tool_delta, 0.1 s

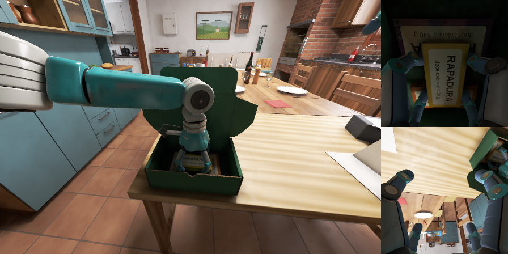R 336 -4 219, -16 88 44, -79 -38 48, 114, tips 0 -64 123, 64 0 123, 0 64 123, -64 0 123. L 10 304 283, 0 100 0, -63 0 78, 75, tips 0 45 123, 43 0 123, 0 -43 123, -45 0 123. Base. Head 5 32. Camera 1107, 0 53 85, 100 0 0

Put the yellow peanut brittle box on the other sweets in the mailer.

R500500500500500500501i501500500m500500500r500500500 L500500500500500500486t500493499i490502499m500508499r510502499 E501500
